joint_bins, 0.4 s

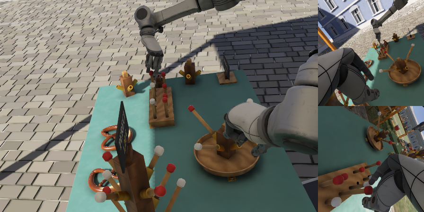R joints 43 66 -53 39 -49 85 36, 628 -542 151, 36 10 -93, -26 97 1, 18, tips 15 26 134, 16 75 136, 7 47 80, -11 43 71. L joints 64 76 -57 111 128 -50 -37, 579 205 322, -8 -28 -96, -27 93 -25, 12, tips 15 -31 134, 16 -71 136, 7 -47 80, -11 -44 71. Torso joints 725. Base. Camera 835 669 772, -15 -83 -54, -96 26 -13

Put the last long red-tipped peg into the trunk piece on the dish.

128 128 128 127 128 128 128 30 129 132 128 128 123 128 128 128 128 128 128 128 128 128 128 128 128 128 128 29 128 128 128 128 128 128 128 128 128 128 128 128 128 128 128 128
